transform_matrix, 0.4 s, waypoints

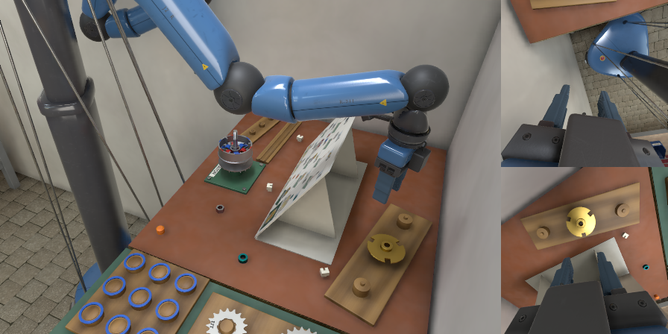R 551 -459 184, -3 3 -100, -80 -60 1, 42. L 251 180 175, 2 0 -100, -86 -50 -1, 49. Base. Camera 170 -992 704, 15 77 -62, 98 -18 1
right matrix: 0.601 -0.799 -0.029 0.551 -0.798 -0.602 0.028 -0.459 -0.039 0.006 -0.999 0.184; gripper: 0.042
left matrix: 0.502 -0.865 0.015 0.251 -0.865 -0.502 -0.002 0.180 0.010 -0.012 -1.000 0.175; gripper: 0.049
base: 0.000 0.000 0.000

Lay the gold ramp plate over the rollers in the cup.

right matrix: 0.687 -0.727 -0.020 0.568 -0.726 -0.687 0.022 -0.486 -0.030 -0.001 -1.000 0.082
left matrix: 0.502 -0.865 0.015 0.251 -0.865 -0.502 -0.002 0.180 0.009 -0.012 -1.000 0.175
